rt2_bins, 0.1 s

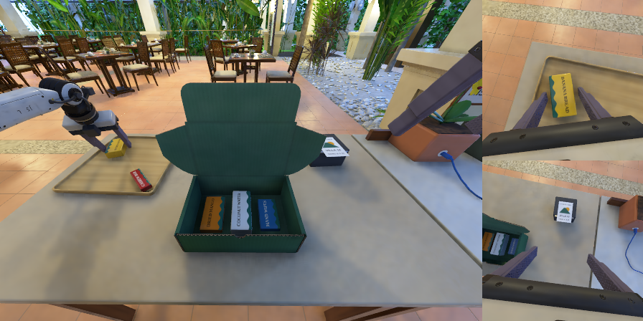R 438 -279 274, 35 6 -93, 18 -98 0, 128. L 610 583 29, 35 18 -92, 46 -89 0, 78. Base. Head 8 40. Camera 154 12 399, 76 11 -64, 14 -99 0

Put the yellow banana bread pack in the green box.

0 128 128 128 128 128 128 0 128 128 128 128 128 128 159 128 128 128 128 128
